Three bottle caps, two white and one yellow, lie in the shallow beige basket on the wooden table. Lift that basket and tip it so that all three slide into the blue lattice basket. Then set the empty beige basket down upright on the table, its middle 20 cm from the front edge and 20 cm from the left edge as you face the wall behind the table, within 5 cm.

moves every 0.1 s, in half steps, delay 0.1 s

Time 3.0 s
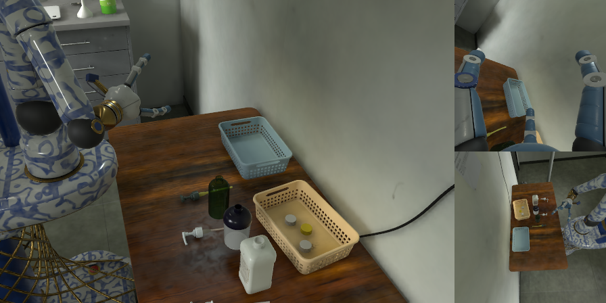C536 R453624490530507595590465474142t500418647i571541647m429541647e394556464

hold
R516500496t500506500i495497500m505497500
R543498490t500512500i490494500m510494500
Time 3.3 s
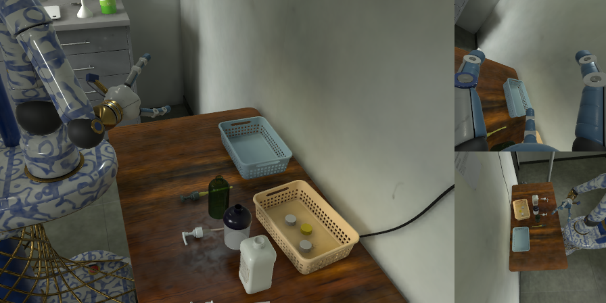C536 R453624490530507595590465474142t500418647i571541647m430541647e394556464

R573504483t500511500i490494500m510494500
R596512480t500509499i491495499m509495499
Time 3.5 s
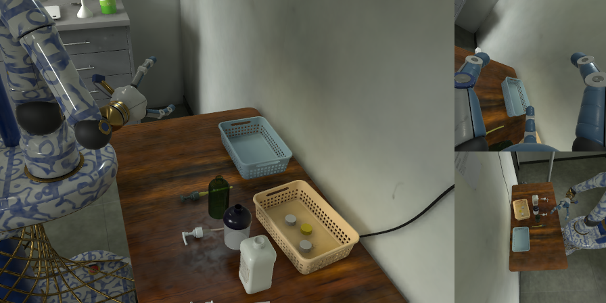C536 R459624489530507595590465474129t500427647i563536647m437536647e396557461

R604522478497506505500t500506500i491495500m509495500
R600530480491516511500t500505500i490495500m510495500
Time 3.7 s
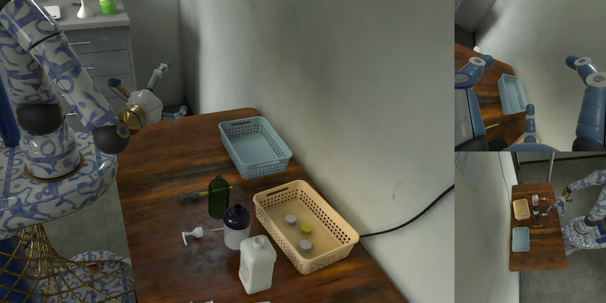C536 R469625487530507595590465474118t500433647i558533647m442533647e400560453

R594536483488526516500t500506500i490494500m510494500
R592540482483530520500t500507500i490494500m510494500
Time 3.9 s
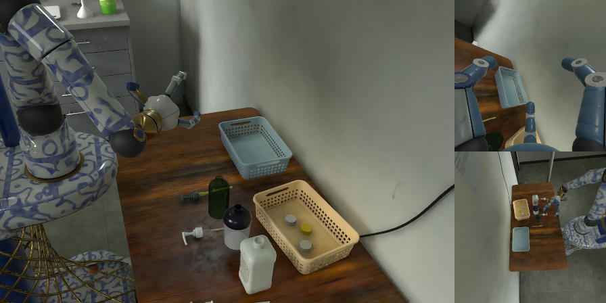C536 R479629485535511593590468470107t500436647i552530647m448530647e404563448

R591546479482532522500t500508500i490494500m510494500
R590552481482532522500t500508500i490494500m510494500
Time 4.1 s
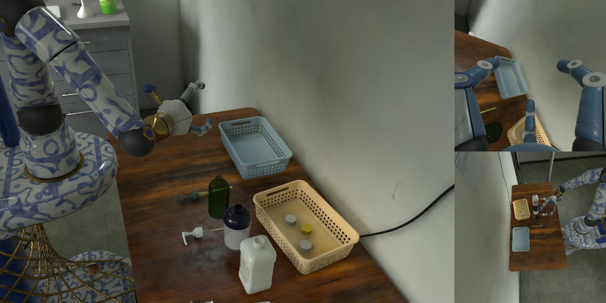C536 R489633483542519589589473463094t500440647i546526647m454526647e407564447

R589556483484532523500t500508500i490494500m510494500
R588560485484532523500t500508500i490494500m510494500
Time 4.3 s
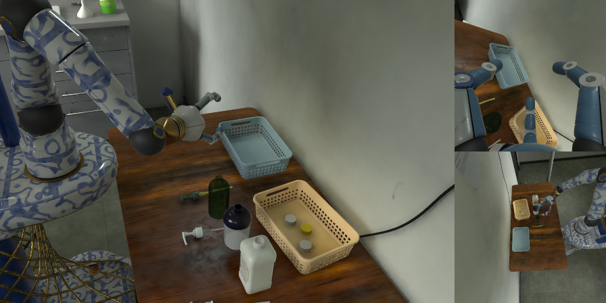C536 R499639482549527583587478456081t500446647i540523647m460523647e410565446

R585564485481534524500t500508500i490495500m510495500
R583566486482534522500t500511500i495497500m505497500
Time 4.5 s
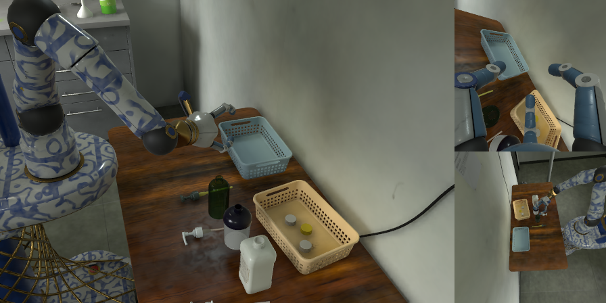C536 R508646480555536576583483448069t500451647i534519647m466519647e414567445

R579568488482532522500t500512500i496498500m504498500
R576570489482532522500t500512500e547524502
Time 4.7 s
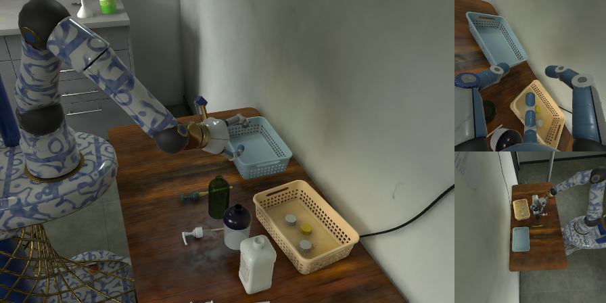C536 R517653479559544567579486440059t500457647i530517647m470518647e419569445

R570570492481532524500t500507498i488493496m512493496
R567570493481532524500t500502500i499500500m500499500
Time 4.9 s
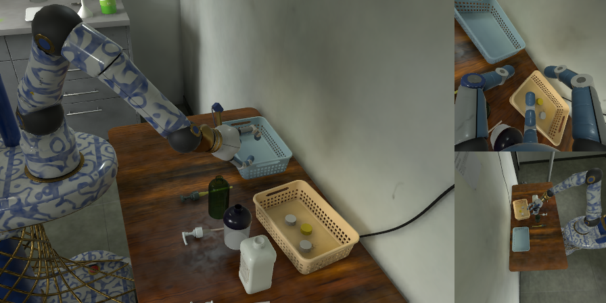C536 R524661477562553558573489433051t500465647i529517647m472517647e424572445

R560568496482532522500t500501500
R555568498482532522500
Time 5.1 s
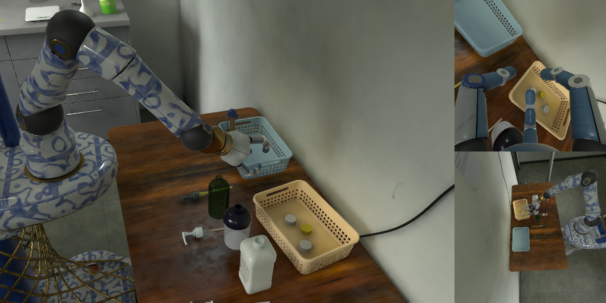C536 R531668477562561549567491426045t500466646i525514646m475514646e430574447

R547566500482532522500m498502500
R540564503482530522500
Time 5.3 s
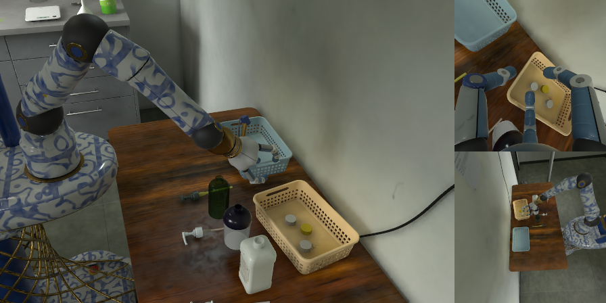C536 R536676476562569538559491420049t500467646i527516647m472516647e436577450

R530552504484526519500i501500500
R520538505487522513500
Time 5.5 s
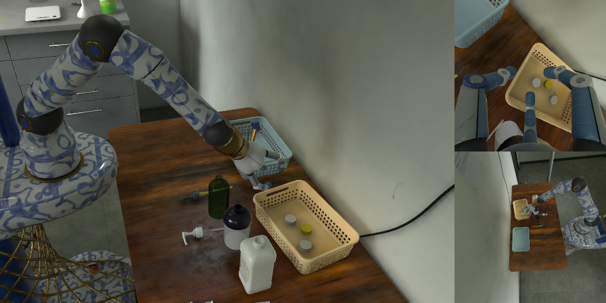C536 R540683477559575529552491415050t500467646i528517647m472517646e441579456

R511520502490514508500
R504508500
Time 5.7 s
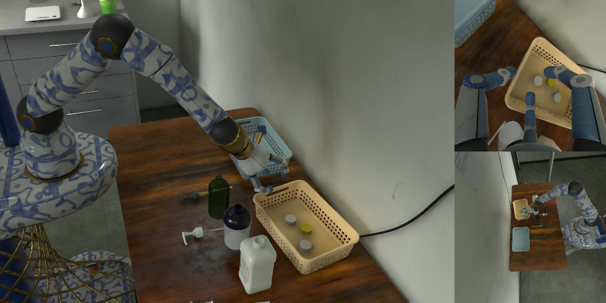C536 R542686477558579522547490412050t500467646i528517647m472517646e445581464

hold
hold
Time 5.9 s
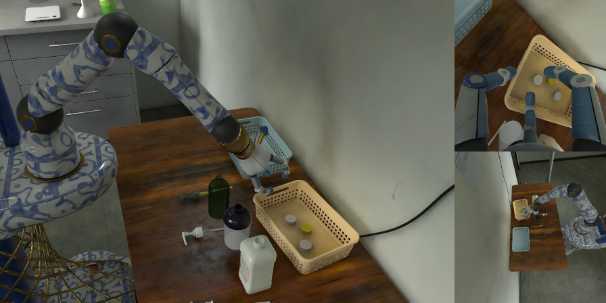C536 R542687477557579520546490412050t500467646i528517647m472517646e446581467

R499502502
R504514509500502500500
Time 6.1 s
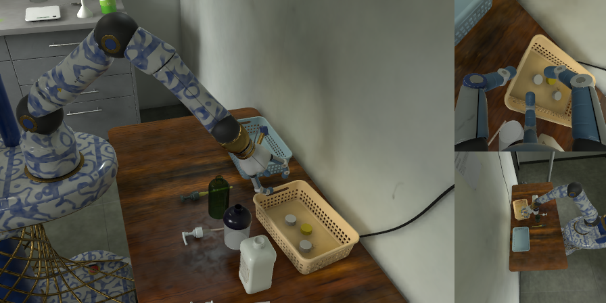C536 R542687477557579520546489412050t500467646i528517647m472517646e446581467

R510528515
R518544517
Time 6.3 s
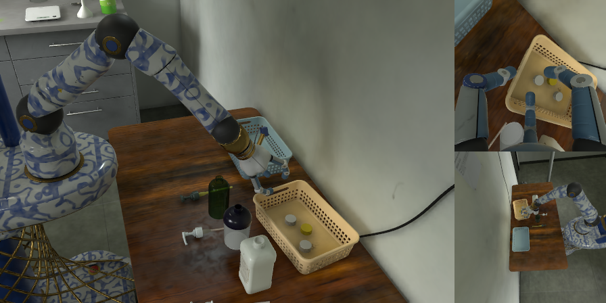C536 R543689478557579520545490411050t500467646i528517647m472517646e447582467

R520554514t500502500i497498500m502499500
R520558509t500508500i492495500m507496500
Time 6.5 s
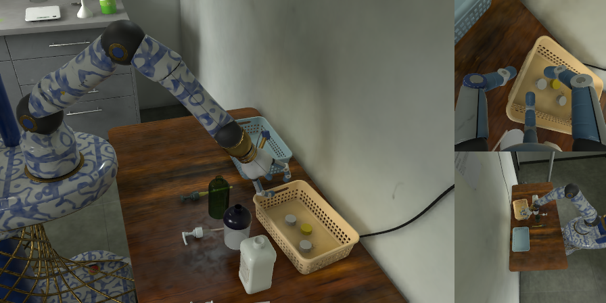C536 R544694480557580520545490411050t500467646i528517647m472517646e450585466

R518556506t500511500i489494500m510494500
R514548504t500511500i489494499m510494500
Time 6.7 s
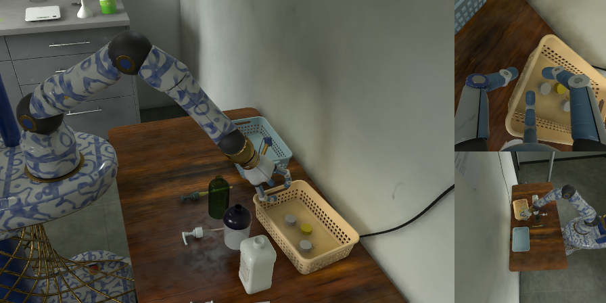C536 R546700481557580520545490411040t500472646i524514647m475515646e453590464

R511536502i495497499m506496500
R506518501t500504500i496498500m504497500
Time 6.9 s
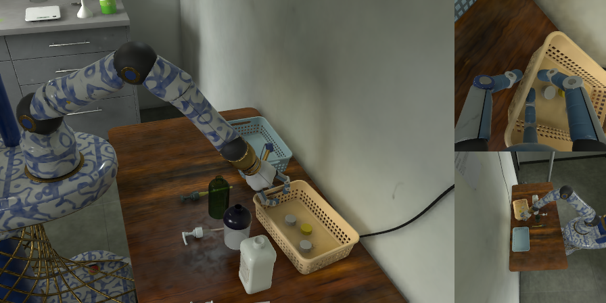C536 R548705481557580520545490411026t500479646i517510647m481511647e456595462

Rt500502499i496498499m503498499
Rt500510495i486492493m513492493
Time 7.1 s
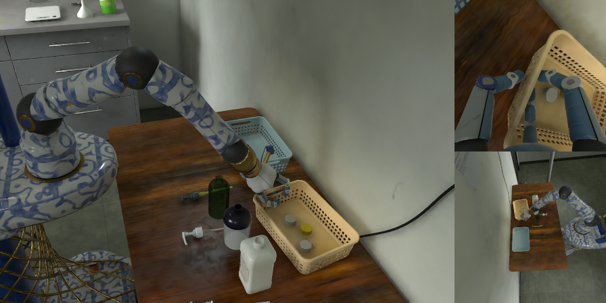C536 R548707481557580520545490411022t500481646i516509647m483509646e457597460

Rt500504500i497498500m504498500
Rt500501502i499499502
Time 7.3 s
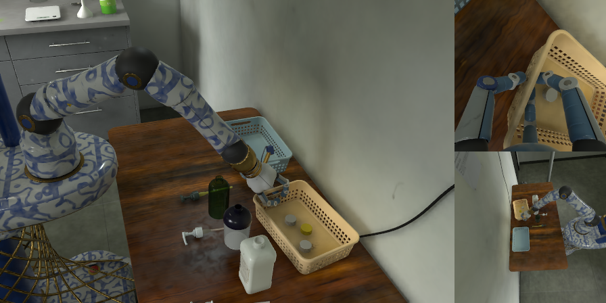C536 R548706481557579520545490411008t500486644i509506643m490506643e457597460

Rt500499503m498501504
Rt500503501i498499501m502499501
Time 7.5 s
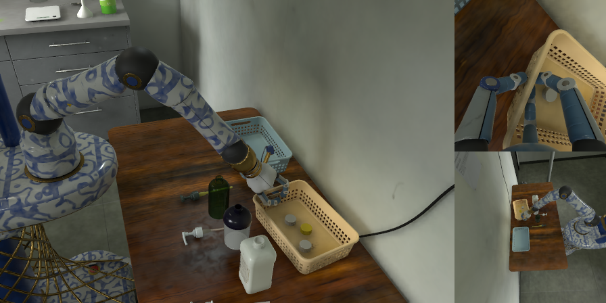C536 R548706481557579520545490411011t500485646i511506646m488507646e457597460

Rt500505500i496498500m504498500
Rt500505500i496497500m505497500
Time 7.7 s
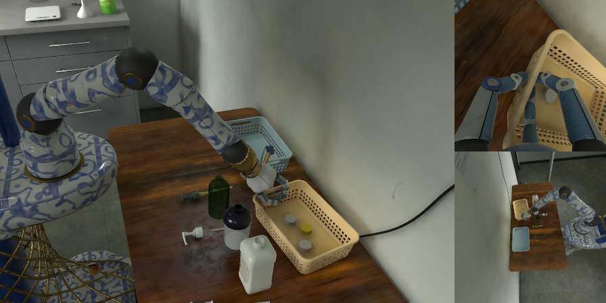C536 R548706481557579520545490411009t500487647i510506647m489506647e457597460

Rt500500499i496497500m504498500
Rt500499500i495497500
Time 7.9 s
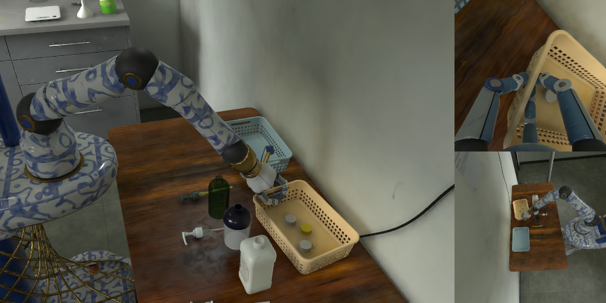C536 R548706481557579520545490411005t500488647i508505647m492505647e457597460

Rt500513494i486492491m513492491
Rt500524486i474485477m526485478
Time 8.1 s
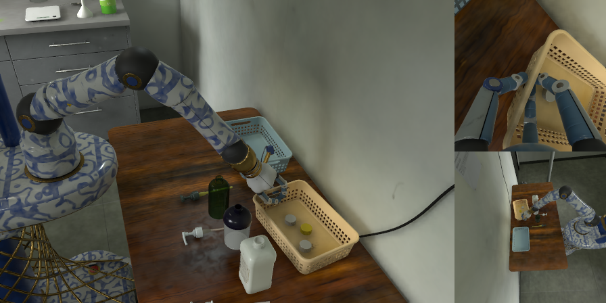C536 R548706481557579520545490411003t500487647i506504648m493504647e457597460

Rt500531478i467480464m534480465
Ri468480466m533481467
hold
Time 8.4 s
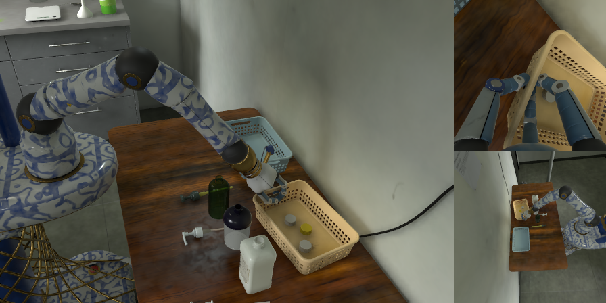C536 R548706481557579520545490411000t500491645i504504646m495504645e457597460

hold
R498474499
R496448500t500528480
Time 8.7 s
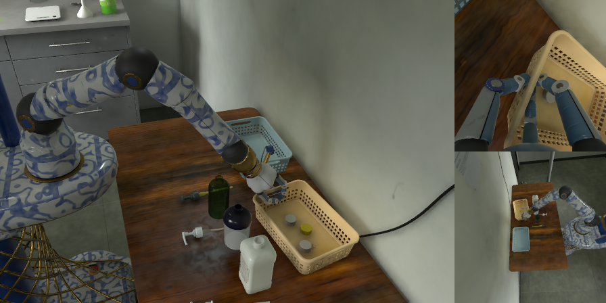C536 R548706481557580520545490411000t500491645i504504646m495504645e457597460

R491420507
R492402514
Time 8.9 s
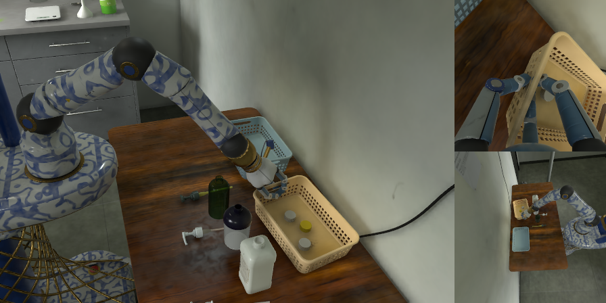C536 R548700481558579520545490411000t500491645i504504646m494504645e455593463

R490388524
R491386534502502501500
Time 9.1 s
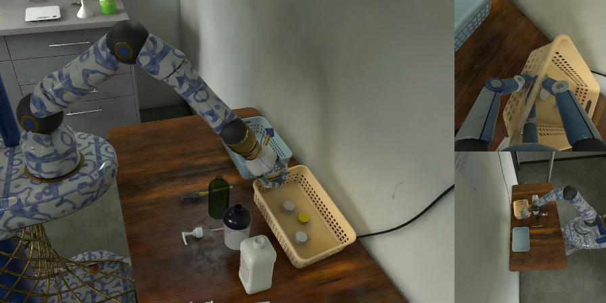C536 R547689483558579520545490411000t500492645i503505646m494503645e451586470

R493388543510506506500
R492394549521510512500
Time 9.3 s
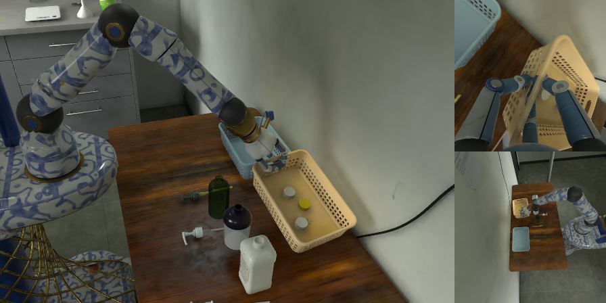C536 R546677487557579521544492411000t500492645i503505646m494504645e446580477

R493400556526512515500i469479466
R494404561528512516500
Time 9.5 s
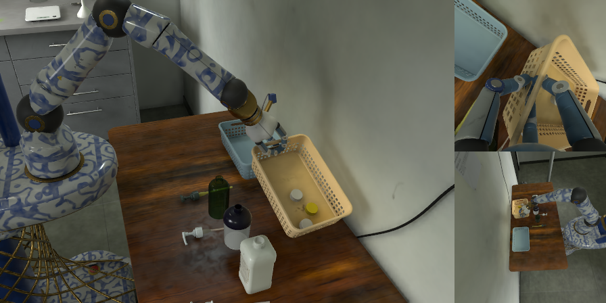C536 R545666493554580526541502409000t500492645i503505646m494504645e442576483

R496408570528512516500t500527481
R495412579530512516500
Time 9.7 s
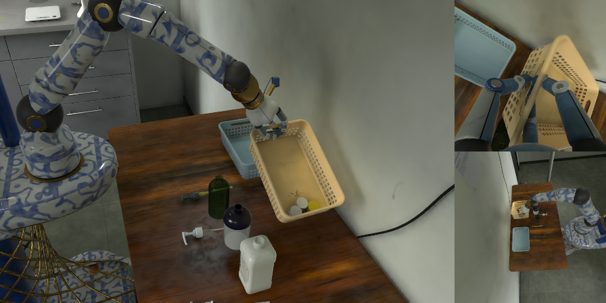C536 R544657499551580532537513408000t500492645i503505646m494504645e439573486

R494420585530512516500
R494426589530512516500
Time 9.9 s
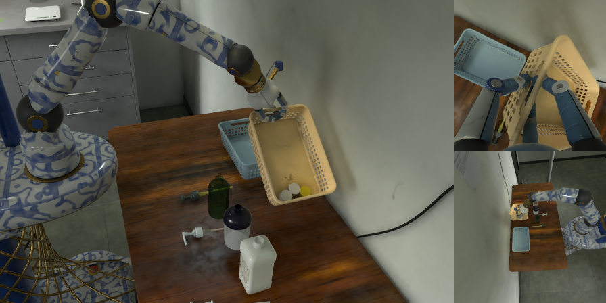C536 R544648508548579539531526409000t500492645i503505646m494504645e437572488

R494436592530512516500
R491442597530512516500i468478465
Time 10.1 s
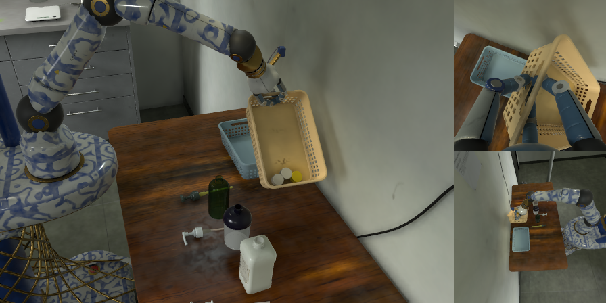C536 R543641518545577545526537411000t500492645i503505646m494504645e436572490

R492452600533512515500
R490462599531512514500
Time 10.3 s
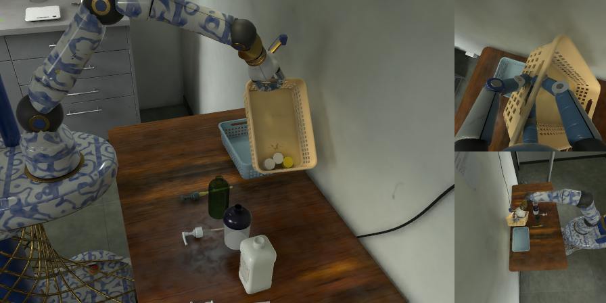C536 R542635528543574551519548414000t500492645i503505646m494504645e435571492

R492476584527510514500
R494486561520506509500t500527482
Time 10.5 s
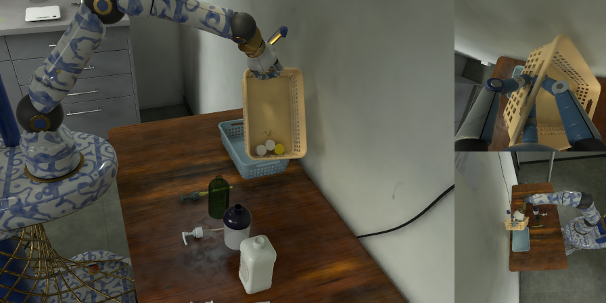C536 R540631539541571558513558420000t500492645i503505646m494504645e435572493

R497494533511504504500
hold
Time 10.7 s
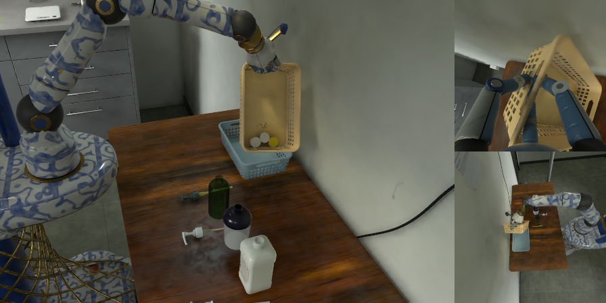C536 R540630544540568561509564423000t500492645i503505646m494504645e435572495

hold
Ri468478464
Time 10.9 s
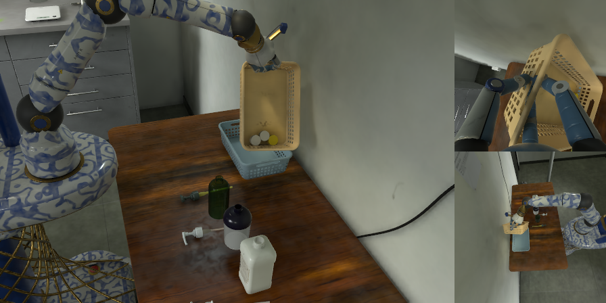C536 R540630545540568562508564424000t500492645i504505646m494504645e435572495

hold
hold
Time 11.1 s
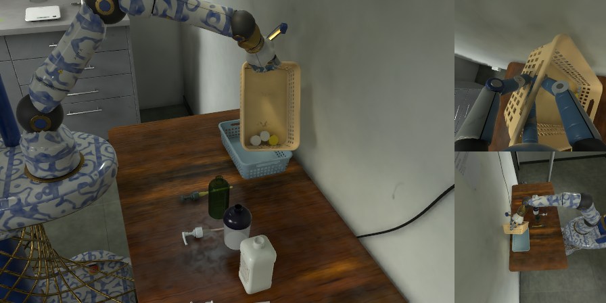C536 R540630545540568562508564424000t500492645i504505646m494504645e435572495

R501498498509502505500
R503496499519506511500
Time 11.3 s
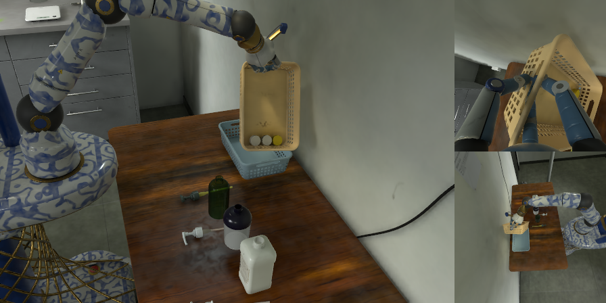C536 R540630545540568562508565424000t500492645i504505646m494504645e435572495

R504496500527510514500
R505496503530512516500
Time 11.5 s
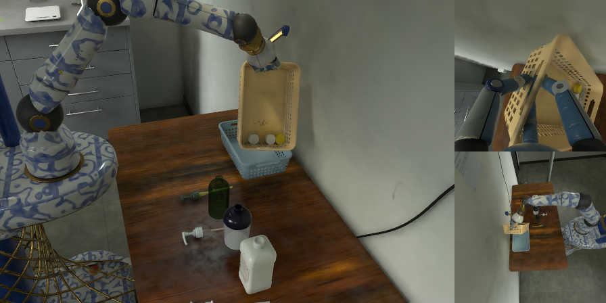C536 R540629545539564566503571429000t500492645i504505646m494504645e436573494

R505496503534514518500t500526482i469479466
R506498501535514516500
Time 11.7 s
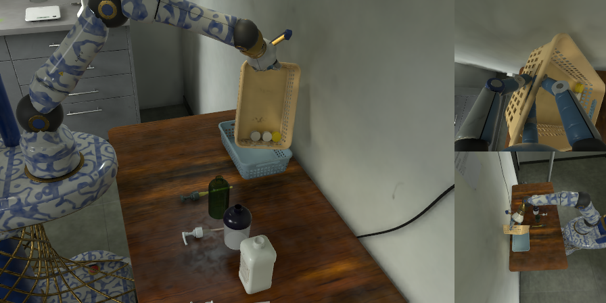C536 R541629545538559571495578438000t500492645i504505646m494504645e437573492

R504498500533514515500
R503498502532512517500
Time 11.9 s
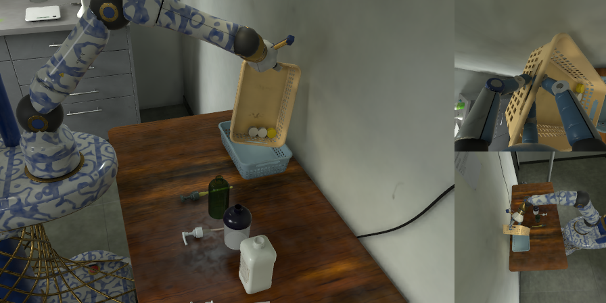C536 R542629545539552576487585449000t500492645i504505646m494504645e439574490

R502496504534512518500e510506492
R502498501534512518500
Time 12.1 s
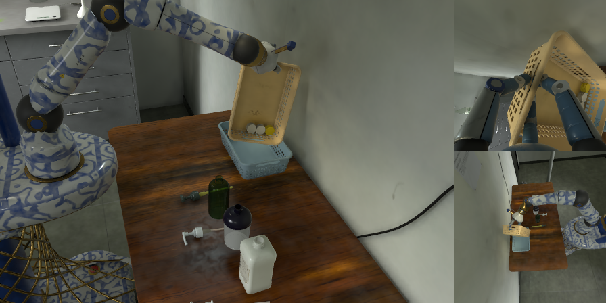C536 R542628546539545580480589459000t500492645i504504646m494504645e440574489

R500498500535512516500i468480467
R501500498534514518500
